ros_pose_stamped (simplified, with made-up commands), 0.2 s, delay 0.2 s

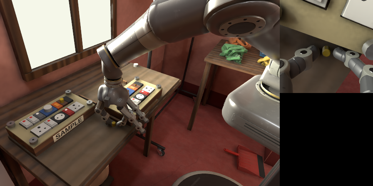R 466 348 43, 0 0 -100, -82 -57 0, 23, tips 0 -24 176, 30 125 157, 0 22 178, -30 124 157. Camera 4 662 566, 59 -57 -57, -66 -75 7
pose: {position: {x: 0.4663, y: 0.3476, z: 0.0434}, orientation: {x: -0.887, y: 0.461, z: 0.000, w: 0.000}}
gripper: {position: 0.0234}
thumb: {thumb_x: 0.0000, thumb_y: -0.0244, thumb_z: 0.1759}
index: {index_x: 0.0303, index_y: 0.1246, index_z: 0.1570}
middle: {middle_x: 0.0000, middle_y: 0.0223, middle_z: 0.1778}
ring: {ring_x: -0.0303, ring_y: 0.1241, ring_z: 0.1568}

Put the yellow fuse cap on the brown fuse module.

pose: {position: {x: 0.4663, y: 0.3477, z: 0.0434}, orientation: {x: -0.887, y: 0.461, z: 0.000, w: 0.000}}
gripper: {position: 0.0102}
thumb: {thumb_x: 0.0000, thumb_y: -0.0184, thumb_z: 0.1759}
index: {index_x: 0.0303, index_y: 0.1244, index_z: 0.1577}
middle: {middle_x: 0.0000, middle_y: 0.0170, middle_z: 0.1779}
ring: {ring_x: -0.0303, ring_y: 0.1244, ring_z: 0.1565}
